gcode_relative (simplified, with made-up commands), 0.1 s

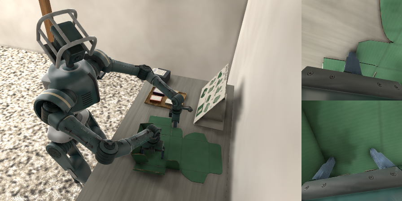R 471 -38 16, -1 10 -100, 100 8 0, 100. L 550 239 15, 1 1 -100, 8 -100 -1, 0. Base. Camera 678 -942 1136, -19 76 -62, 97 26 2

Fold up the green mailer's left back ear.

T1 G91 G1 X0.0 Y0.0 Z0.0 A0.0 B0.0 C0.0 S100.3
T2 G91 G1 X0.0 Y0.0 Z1.5
